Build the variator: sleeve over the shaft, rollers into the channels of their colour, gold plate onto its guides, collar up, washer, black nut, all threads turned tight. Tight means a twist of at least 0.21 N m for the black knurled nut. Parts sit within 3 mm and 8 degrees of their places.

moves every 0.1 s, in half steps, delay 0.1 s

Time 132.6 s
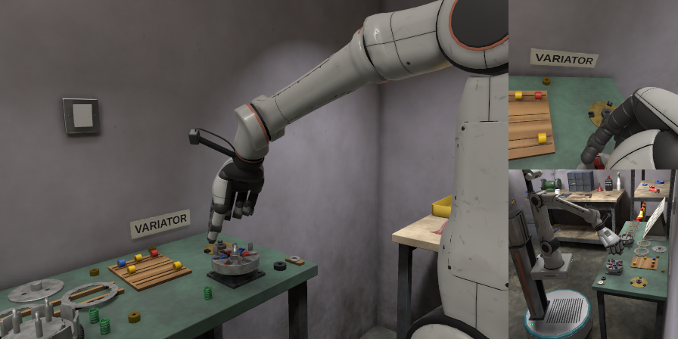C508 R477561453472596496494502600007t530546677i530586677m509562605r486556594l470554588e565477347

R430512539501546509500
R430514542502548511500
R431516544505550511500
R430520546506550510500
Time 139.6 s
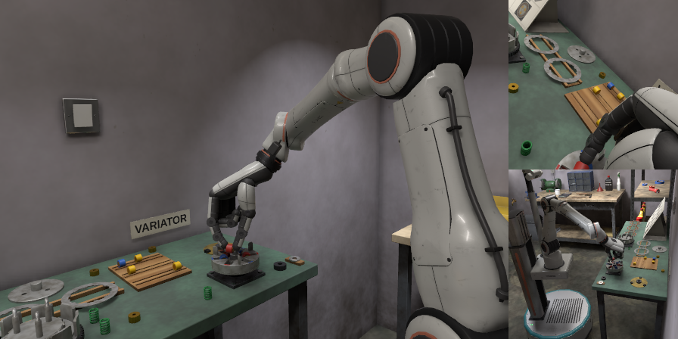C508 R489568455496598480403501524000t530552678i531584676m509562605r486556594l470554588e557481371

R502516499
R502518499499498498500
R501514497
R501510497
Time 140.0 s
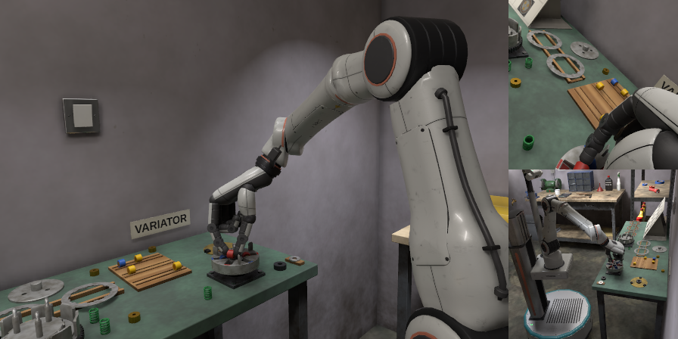C508 R489572455498598479403503522000t530552678i531584676m509562605r486556594l470554588e556482373

hold
hold
hold
Rt504498499i500502500
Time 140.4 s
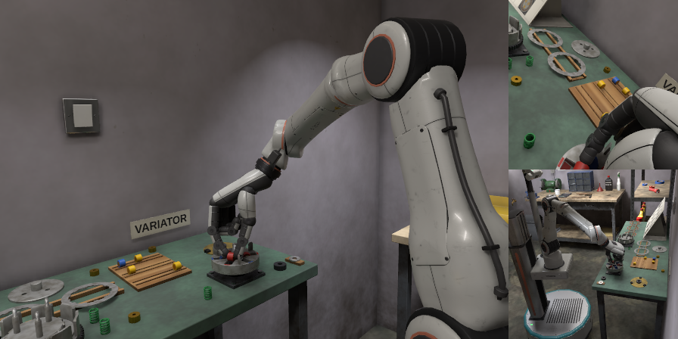C508 R489573455498598479403503522000t530552678i531584676m509562605r486556594l470554588e556482373

Rt506498499i499502500
Rt506498499i499502500
Rt504497499i499502500
Rt501496500i500502500
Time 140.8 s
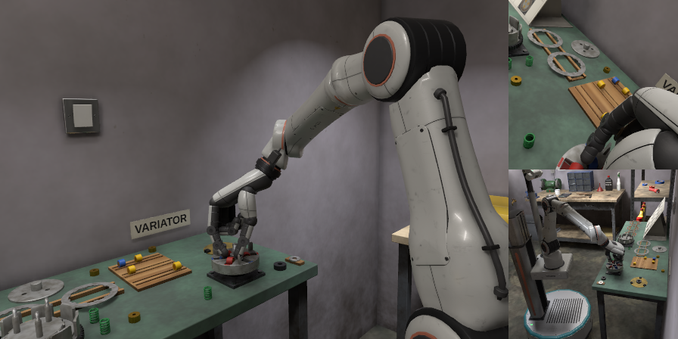C508 R489573455498598479403503522002t535550677i530586676m509562605r486556594l470554588e556482373

Rt499493501i501502500
Rt497491502i501502500
Rt495491502i501502500
Rt494491501i500502500
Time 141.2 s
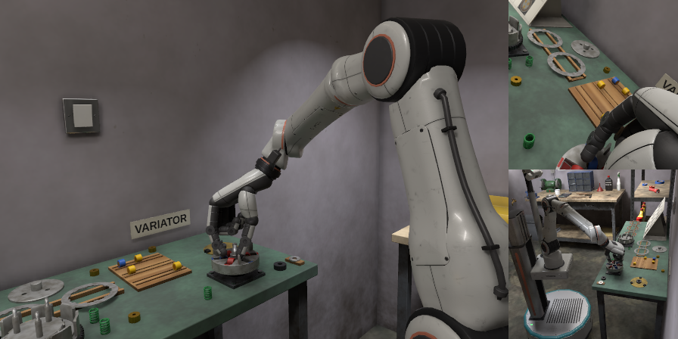C508 R489573455498598479403503522012t532542678i531589676m509562605r486556594l470554588e556482373

Rt497498500
Rt500503499i499498500
Rt501506499
R500496500500502500500t501506499
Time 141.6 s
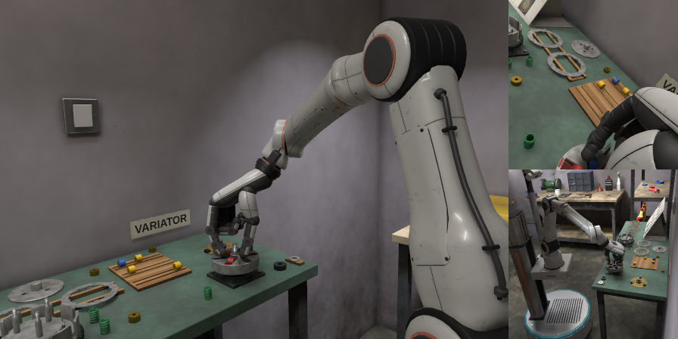C508 R489573455498598479403503522013t529541678i531589676m509562605r486556594l470554588e556482373

R497474499500508500500i499498500
R490450499498516501500i500498500
R469444503497532502500i500498500
R447456505497546502500i500498500
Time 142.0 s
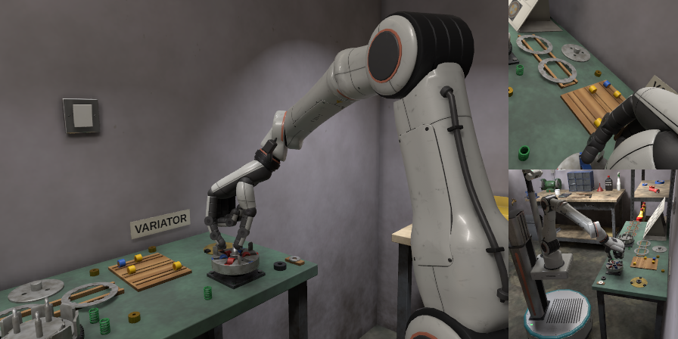C508 R486564456494597478407502536007t530545677i530586676m509562605r486556594l470554588e557481368

R435472506495554503500
R432486505495558503500
R441496504498556504500i500500501
R448500504499552506500i500501501
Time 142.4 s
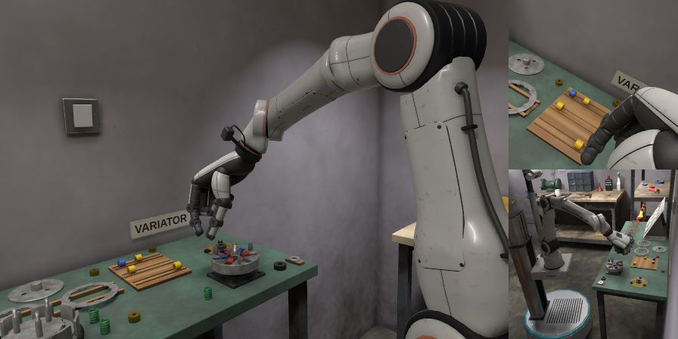C508 R473561457485596477425504566007t530545677i530585676m509562605r486556594l470554588e557480364

R454502503499548506500
R459504502500544504500i500502501
R463504502500542504500i500502501
R465506501500540504500i500502501
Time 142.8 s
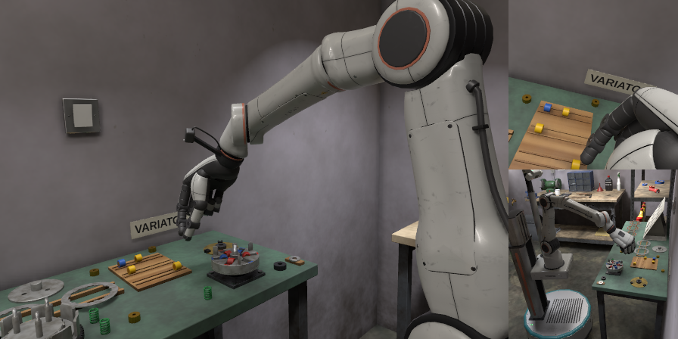C508 R462561458473595483456503590008t530545677i530587678m509562605r486556594l470554588e556479359

R465508501500540504500
R465508501502538503500
R465508501502538503500
R463508502500538504500
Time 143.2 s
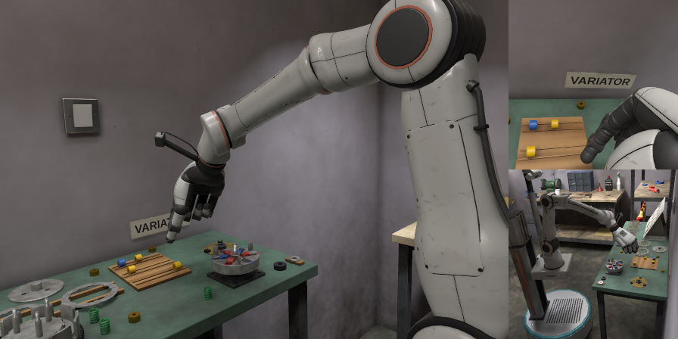C508 R453563459466594492484502599008t530545677i530588678m509562605r486556594l470554588e553479359

R463510502500540504500
R462510500502542503500
R455512500503546505500
R447516503502552506500
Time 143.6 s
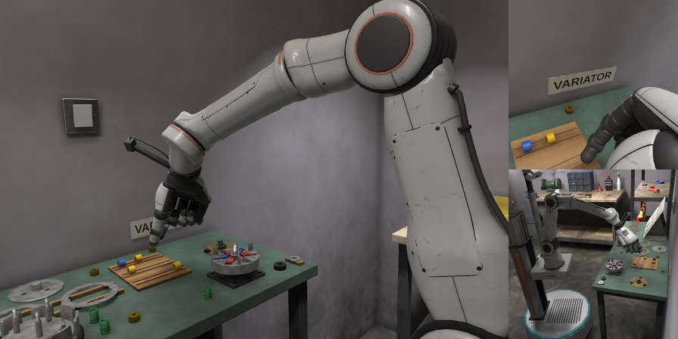C508 R444565460462592505516502599008t530545677i530588678m509562605r486556594l470554588e546481362

R441522504503558505500
R435524506503558505500
R432530508503556505500
R435534510505552504500
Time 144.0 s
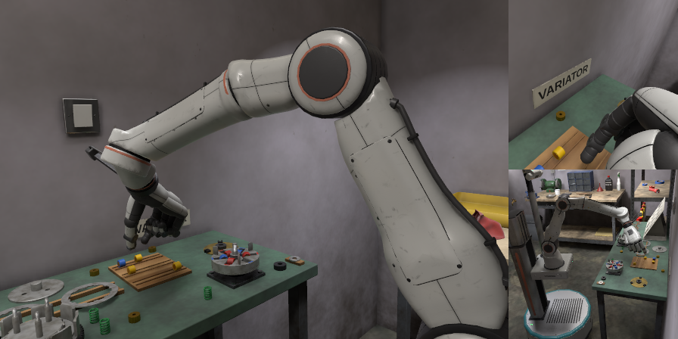C508 R430570463463590523556502583008t530545677i530588678m509562605r486556594l470554588e526490369

R448538511505540504500
R464532511502526503500
R484520508501512502500
hold
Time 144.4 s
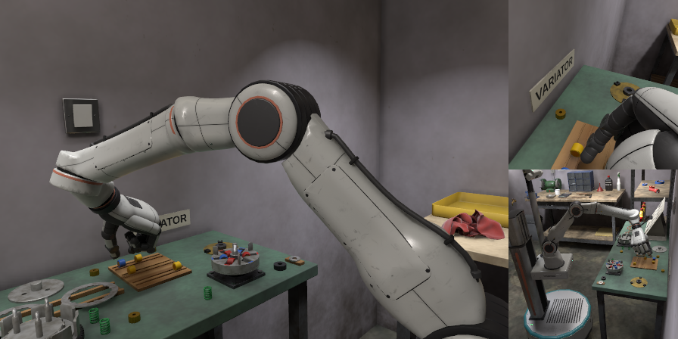C508 R422577466468589532573501568008t530545677i530588678m509562605r486556594l470554588e512501373

hold
hold
R497508507
R493518511
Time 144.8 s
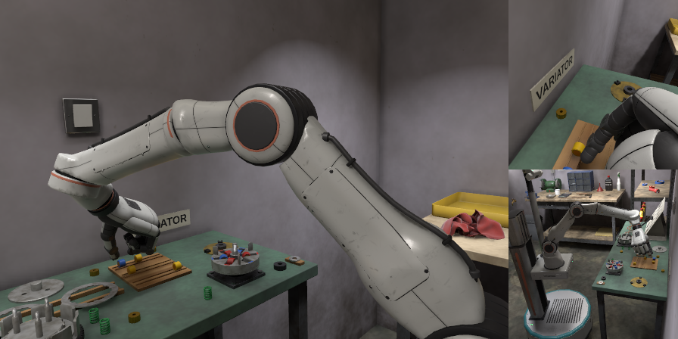C508 R421577466467589532573502569008t530545677i530588678m509562605r486556594l470554588e511501374

R492524514
R491522513
R492514510
R496510505
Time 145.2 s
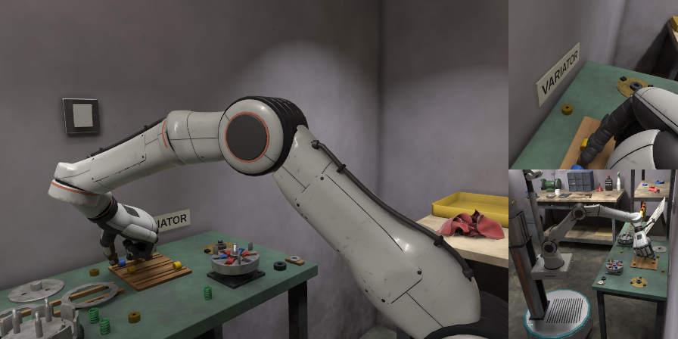C508 R419582469468589532573502569008t530545677i530588678m509562605r486556594l470554588e508505376

R499502503
hold
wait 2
Rt499503501i501495499
hold
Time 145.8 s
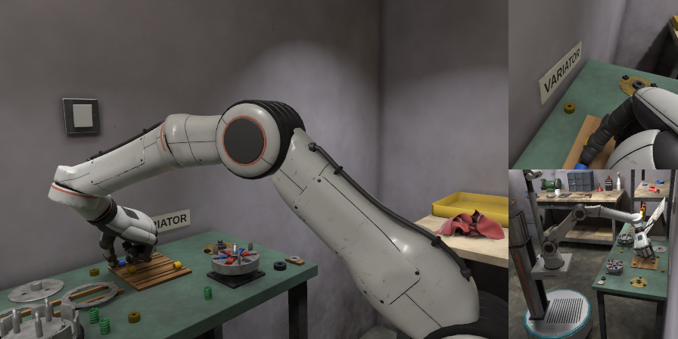C508 R419583469467589532573502569007t530546677i530587678m509562605r486556594l470554588e508505376

Rt499504500i501495498
Rt500506499i500495498
Rt500508499i499495498
Rt502508498i499495498
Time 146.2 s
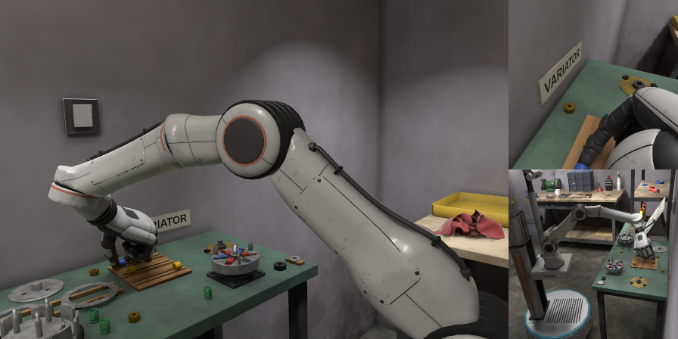C508 R419583469467589532573502569001t529550678i531582676m509562605r486556594l470554588e508505376

Rt502509498
Rt502509498
Rt502509498
Rt502509498
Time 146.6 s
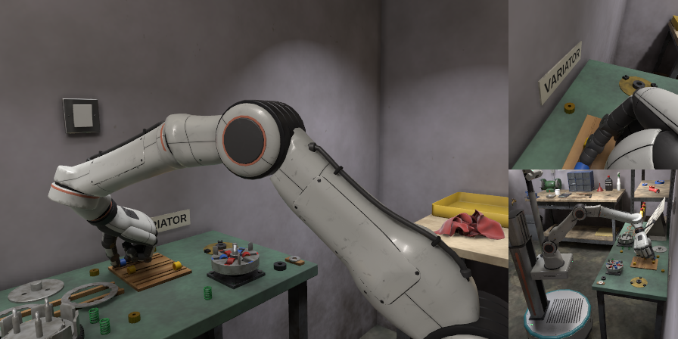C508 R419583469468589532573502569000t530552678i531583677m509562605r486556594l470554588e508505376

hold
hold
R512472497499500498500
R527446495496500498500
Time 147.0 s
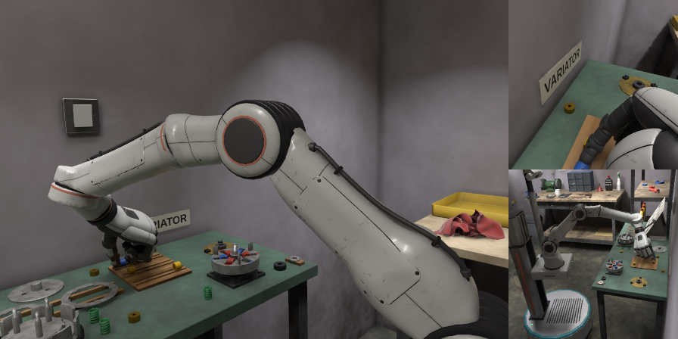C508 R420581469468589532573501569000t531552678i531584677m509562605r486556594l470554588e509505376

R555426489495498496500
R578428484493498493500
R591428483489498490500
R595434482485498488500
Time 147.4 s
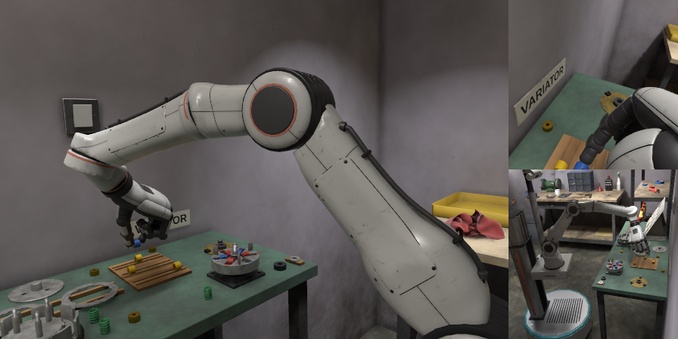C508 R435566466472592527572502570000t531552678i531584677m509562605r486556594l470554588e521494371

R599438480487498487500
R603444480486500485500
R605450479485500484500
R606456481485498484500
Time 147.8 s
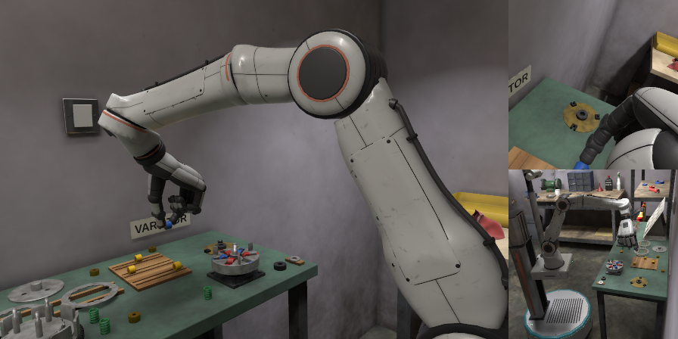C508 R454555462479596518571502571000t531552678i531584677m509562605r486556594l470554588e532487367

R609464478486498485500
R611476477486500485500
R612496479486500485500
R609518478486498485500
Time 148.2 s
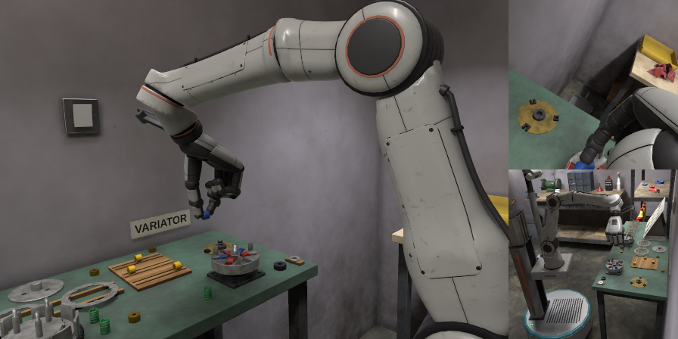C508 R481549456489599507570502572000t531552678i531584677m509562605r486556594l470554588e548480359

R588552482489498486500
R561576488491500489500
R533578493492500491500
R514560496
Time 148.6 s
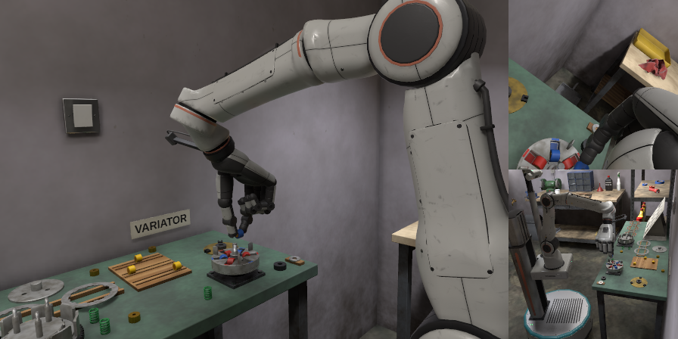C508 R496563453496600499569503572000t531552678i531584677m509562605r486556594l470554588e553479357

R503532498
hold
hold
hold
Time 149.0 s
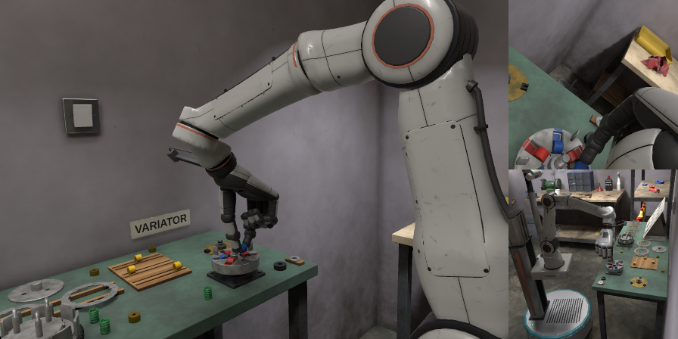C508 R496567452498600499569502572000t531552678i531584677m509562605r486556594l470554588e552479358

hold
R503506501498500501500
R503512501497500502500
R503516501497500502500
R500514500
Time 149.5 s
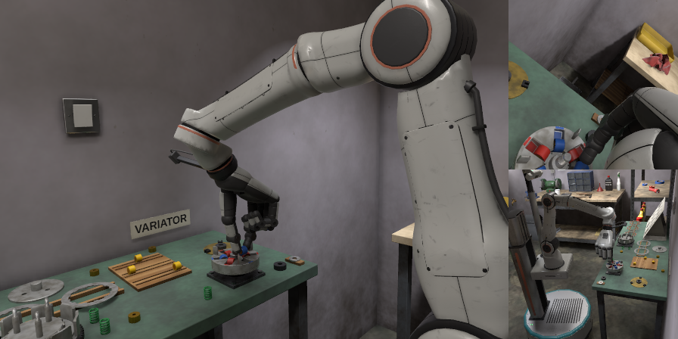C508 R496570453497600497569504572000t531552678i531584677m509562605r486556594l470554588e552479358

R502512499
R502508499
hold
Rt499503499
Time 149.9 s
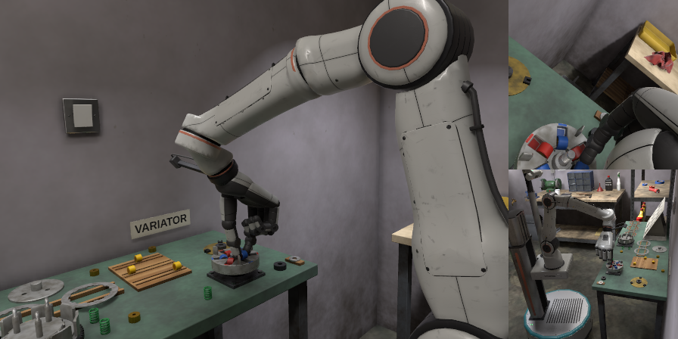C508 R496572453496600497569505572000t531552678i531584677m509562605r486556594l470554588e552479359

Rt500502499
Rt501502499
Rt502504499
Rt505497500i500502500
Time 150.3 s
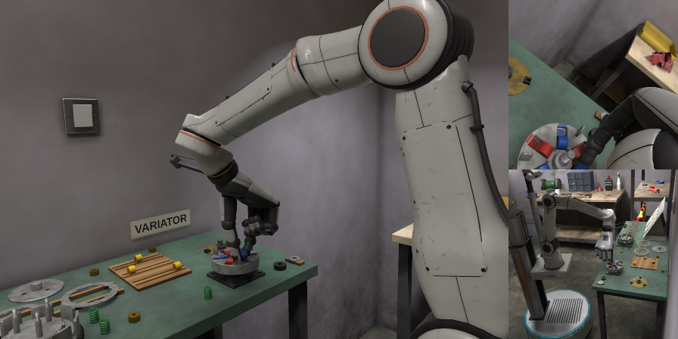C508 R496572453496600497569505572001t531550678i530582676m509562605r486556594l470554588e552479359

Rt505498499i499502500
Rt505498499i499502500
Rt501498499i499502500
Rt496495500i500502500
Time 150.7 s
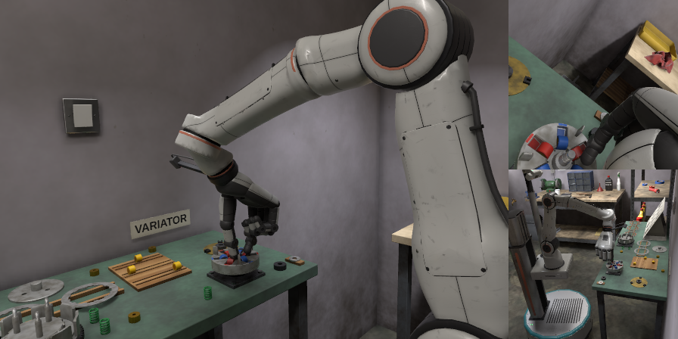C508 R496572453496600497569505572005t536547677i529585676m509562605r486556594l470554588e552480359

Rt495497500i501504501
Rt495499500i500502501
Ri500500501
hold
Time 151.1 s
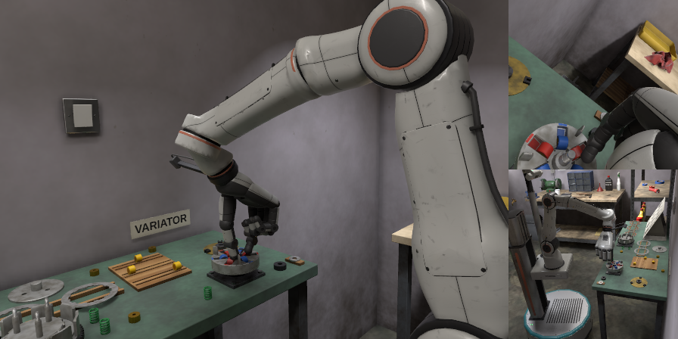C508 R496572453496600497569504572009t531545677i530587677m509562605r486556594l470554588e551480359

Rt499501500i500500501
Rt500501500i500501501
Rt501502500
Ri500502500
Ri501502500
R500492500t496487499i494519497r500501499l500502497
R499468503500498500500t493483492i493517484
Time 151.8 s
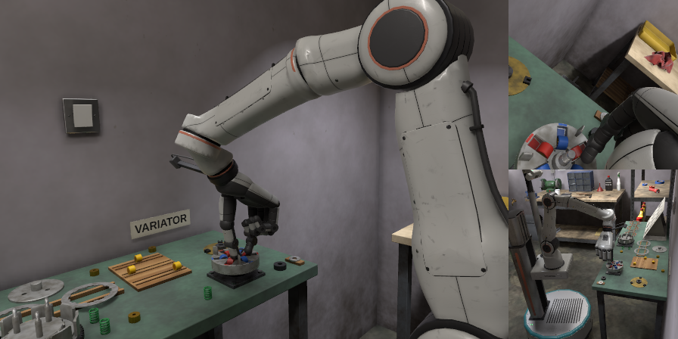C508 R496572453497600497569504572007t531547677i530588678m509562605r486556594l470554588e551480359

R497444511500494500500t493487482i494510479
R487436539502490499500t495495479i498499483
R475446570502486499500t498497486i500499493
R466474592503482498500t500502494i501497499
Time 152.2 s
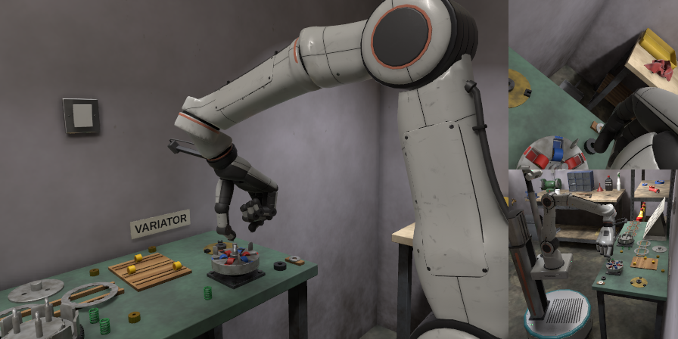C508 R494560458497600498565503576027t523533658i523600657m509562605r486557593l469556585e550480362

R465502602503480498500t500503498i500498500
R463526603503480498500
R463536603506478498500
R464544596507478500500t500501500
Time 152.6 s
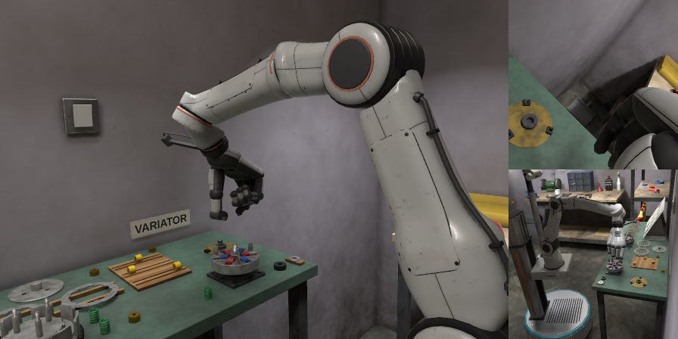C508 R486562480500600498553501585024t523535654i524598656m509562605r486557593l469556585e539487376

R466552592508480502500
R471558585508482502500
R475560573507484500500
R484558550506490501500
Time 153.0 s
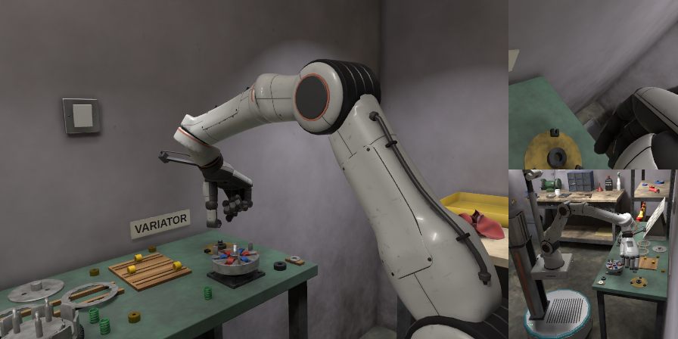C508 R479573500502600501540498592023t523536654i524598656m509562605r486557593l469556585e532496388

R493546526506494501500
R496524509
hold
hold
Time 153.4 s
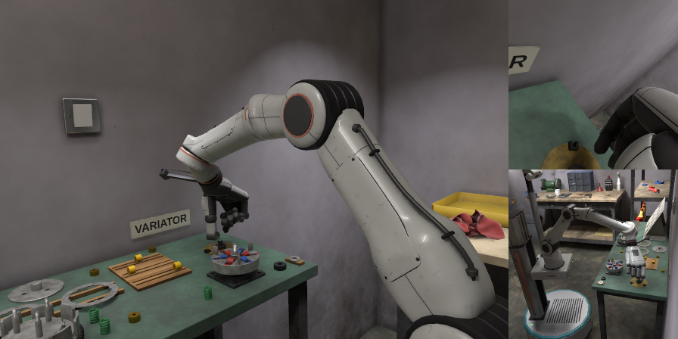C508 R477581506502600503536497593023t523536654i524598656m509562605r486557593l469556585e531498391

R502498499501500502500
hold
hold
R501510497
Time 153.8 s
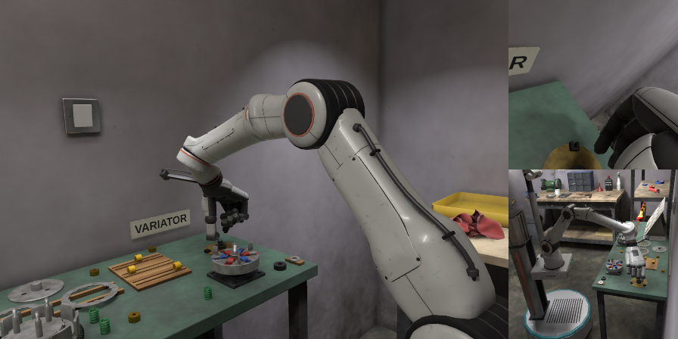C508 R477581506501600504536496593023t523536654i524598656m509562605r486557593l469556585e531498391

R501522497
R501526497
R500522500
R502516499
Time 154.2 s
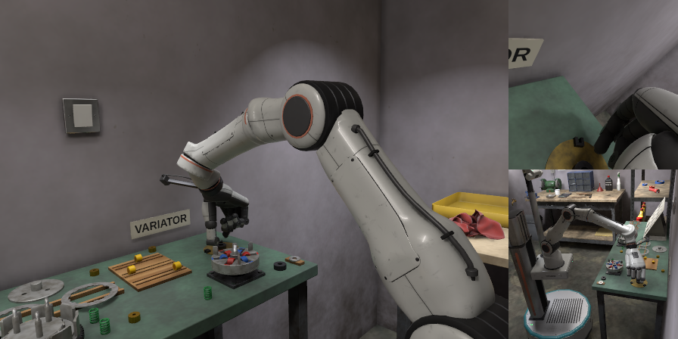C508 R477586506501600504536496593023t523536654i524598656m509562605r486557593l469556585e530498391

R502512499
hold
hold
hold
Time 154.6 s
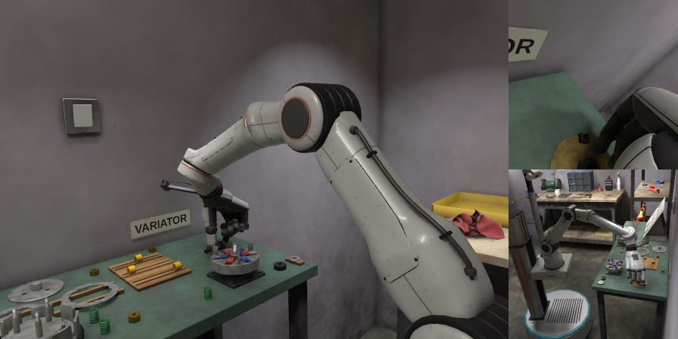C508 R477588506501600504536496593023t523536654i524598656m509562605r486557593l469556585e530499392

hold
hold
R501498497
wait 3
Rt501505500i501495500
hold
Ri501495500
Ri500495500
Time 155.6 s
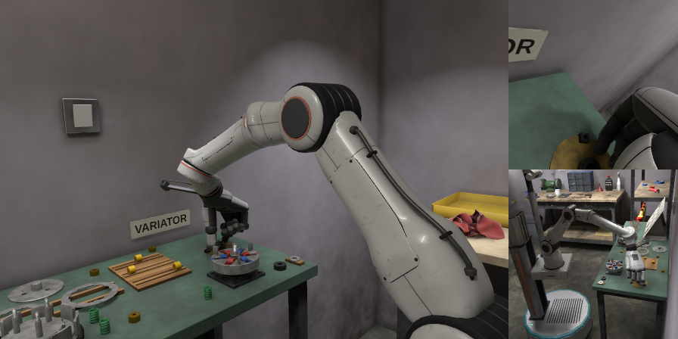C508 R477588506501600504536496593017t524540655i525594657m509562605r486557593l469556585e530499392

Rt500501500i500495500
Rt500501500i500495500
Rt500503500i501495500
Rt500503500i501495500
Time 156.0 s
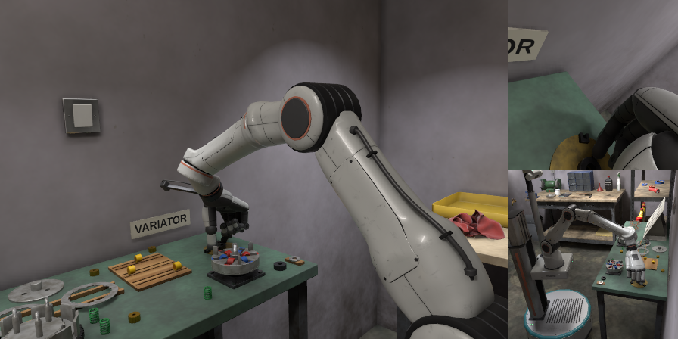C508 R477588506501600504536496593012t524542655i525589657m509562605r486557593l469556585e530499392

Rt500504500i500499500
R501498497t500502499i500497498l501500499
Rt501508496i501491495m500500496r500500497l501500496
Rt502513494i503485492r500500496
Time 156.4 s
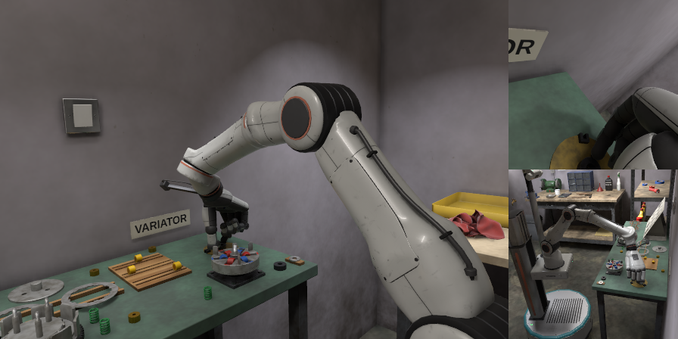C508 R477588506501600504536496593011t524543655i525588657m509562604r486557593l470556584e530499392

Rt502514494i503485492m500500495r500500496l501501496
Rt502516494i503484492m500500495r500500496l501501496
R502496499r500500496
R502492499m500500496r500501496l500501497
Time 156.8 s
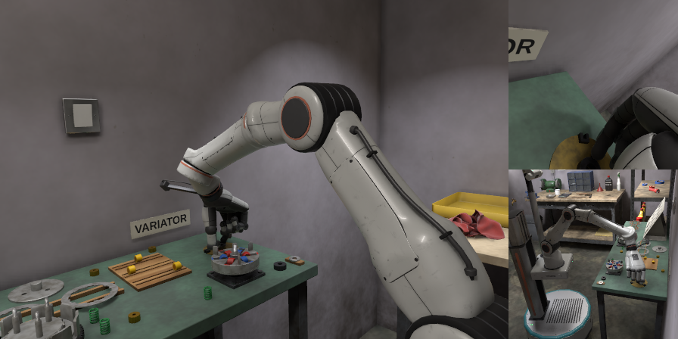C508 R477588506501600504536496593011t525543655i525588657m509562598r486557587l470557579e530499392

R502486499m500500496r500501496l500501497
R502480499
R502474499m500500496r500501496l500501497
R502468499t501516493m500501496l500501497
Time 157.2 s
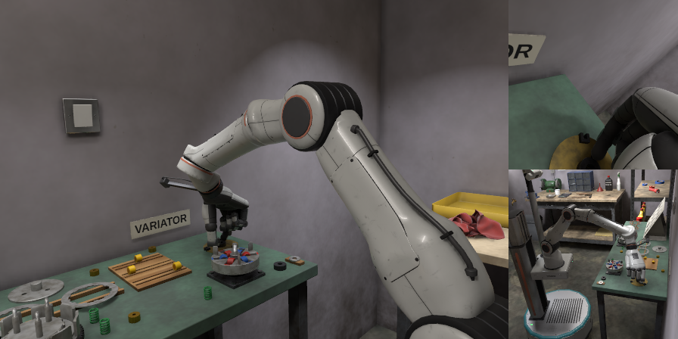C508 R477585506501600504536496593011t525543655i525588657m509562593r486558583l469558575e531498391

R501472497
Rm500501497r499502498l500501498
R499496498
hold
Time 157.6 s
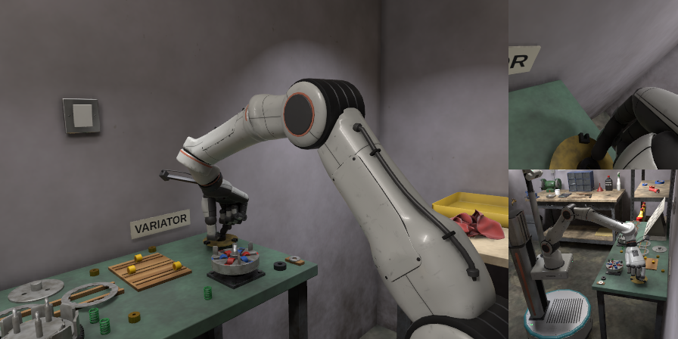C508 R477582506501600504536496593012t524543655i525588657m509563589r486560580l469559572e531498391

R502496499
R505486492500494500500
R507464481500486500500
R511448465500478500500
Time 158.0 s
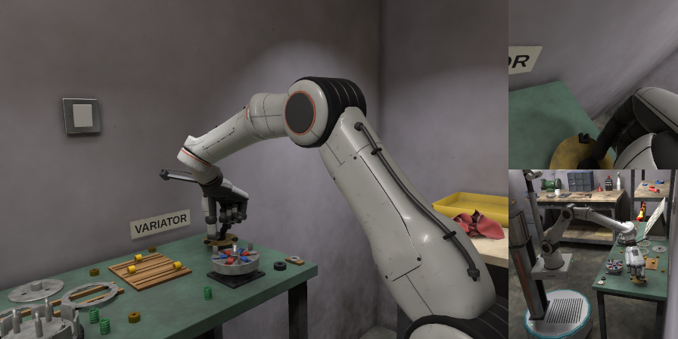C508 R477579504501600504531496595012t524543655i525588657m509563589r486560580l469559572e533495388

R516448450500468500500
R518456442498460501500
R518462439498456501500
R519468441498454501500
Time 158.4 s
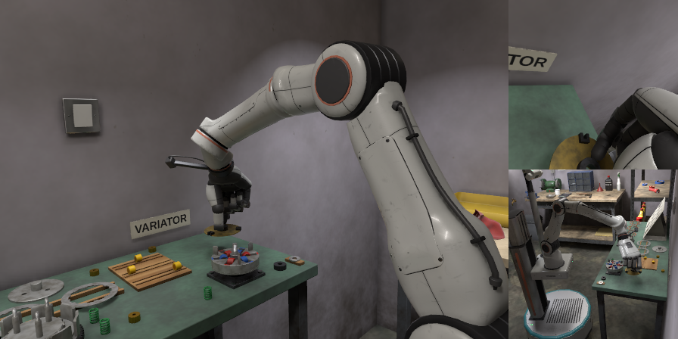C508 R481570493500600504503496600012t524543655i525588657m509563589r486560580l469559572e544485375

R519472441498454501500
R518474442498456501500
R519476441497454502500
R521480440496454500500
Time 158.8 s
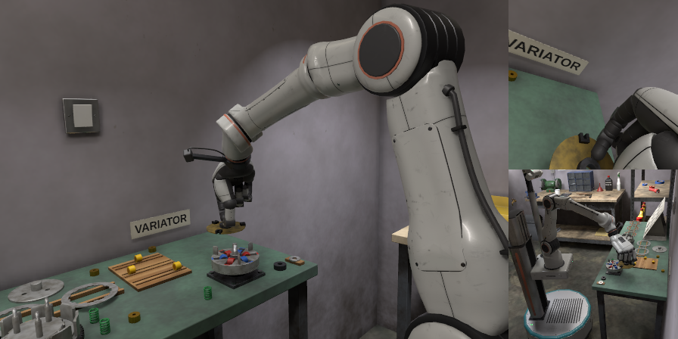C508 R484565480499600503468497595012t524543655i525588657m509563589r486560580l469559572e554480363

R520482438497454499500
R519486433498456501500
R522492430497460502500
R518506439496466500500
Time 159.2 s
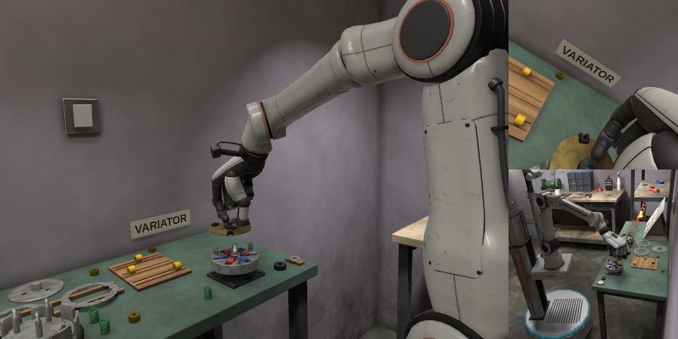C508 R489562465499600503439497579012t524543655i525588657m509563589r486560580l469559572e562478352

R510522460496476500500
R504526481496486500500
R503514493
hold
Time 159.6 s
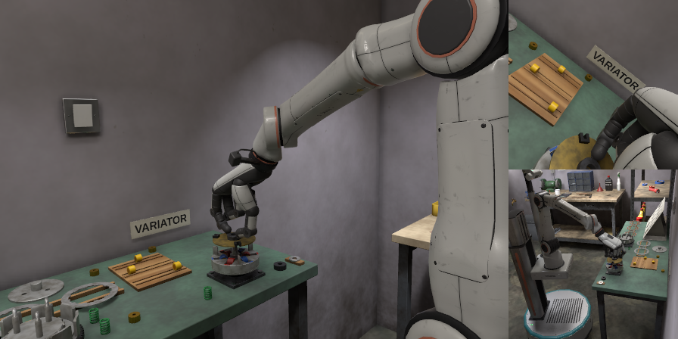C508 R490566460499600502430498571012t524543655i525588657m509563589r486560580l469559572e563478350

hold
hold
R502502499
R502506499
R502510499498500501500
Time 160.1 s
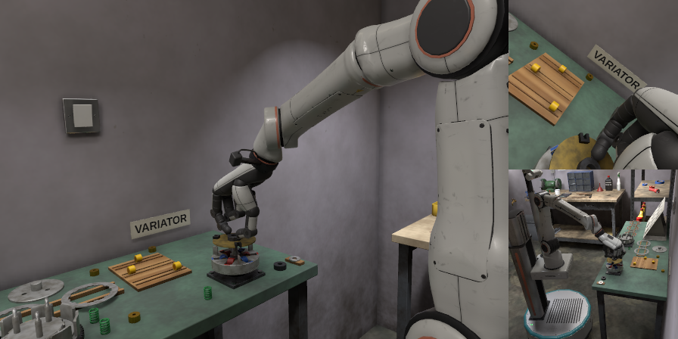C508 R490567460499600501430498571012t524543655i525588657m509563589r486560580l469559572e563478350

R501510497
R499508498
R500508500
R502508499
